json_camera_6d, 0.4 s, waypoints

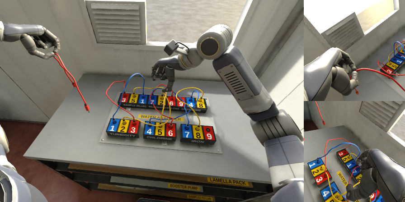R 25 -60 511, -30 76 58, -47 -65 60, 39, tips 15 10 114, 15 84 116, 6 43 74, -10 41 66, -21 39 60. L -340 -164 481, 31 53 79, -40 83 -40, 0, tips 18 -38 107, 20 -52 108, 6 -44 65, -10 -42 58, -22 -41 53. Base. Camera 1387, 0 -68 -73
{"right": {"position": [0.025, -0.060, 0.511], "rotation": [-0.832, 0.088, -0.548, -0.465, -0.648, 0.603], "gripper": 0.039, "thumb": [0.015, 0.010, 0.114], "index": [0.015, 0.084, 0.116], "middle": [0.006, 0.043, 0.074], "ring": [-0.010, 0.041, 0.066], "little": [-0.021, 0.039, 0.060]}, "left": {"position": [-0.340, -0.164, 0.481], "rotation": [0.864, 0.194, -0.465, -0.399, 0.828, -0.395], "gripper": 0.000, "thumb": [0.018, -0.038, 0.107], "index": [0.020, -0.052, 0.108], "middle": [0.006, -0.044, 0.065], "ring": [-0.010, -0.042, 0.058], "little": [-0.022, -0.041, 0.053]}, "base": [0.000, 0.000, 0.000]}

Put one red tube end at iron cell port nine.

{"right": {"position": [-0.077, -0.063, 0.512], "rotation": [-0.831, 0.086, -0.549, -0.464, -0.652, 0.600], "gripper": 0.039, "thumb": [0.014, 0.009, 0.115], "index": [0.016, 0.084, 0.116], "middle": [0.006, 0.043, 0.074], "ring": [-0.010, 0.041, 0.066], "little": [-0.021, 0.039, 0.059]}, "left": {"position": [-0.300, -0.186, 0.414], "rotation": [0.889, -0.070, -0.453, -0.159, 0.879, -0.449], "gripper": 0.000, "thumb": [0.019, -0.046, 0.103], "index": [0.020, -0.046, 0.104], "middle": [0.006, -0.045, 0.063], "ring": [-0.010, -0.043, 0.056], "little": [-0.022, -0.042, 0.051]}, "base": [0.000, 0.000, 0.000]}
